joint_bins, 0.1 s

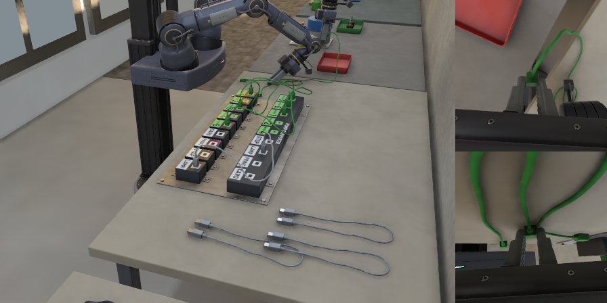R joints -31 85 -14 50 -8 105 -4, 431 -15 18, -62 -45 -64, 59 -81 0, 15. L joints -9 50 -9 57 -11 79 27, 599 196 167, -9 -3 -100, 36 -93 0, 15. Torso joints 525. Base. Camera 871 -1832 754, -29 81 -50, 94 33 0

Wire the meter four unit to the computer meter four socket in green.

128 124 128 132 128 126 128 0 126 127 127 131 127 126 130 1 128 128 128 128
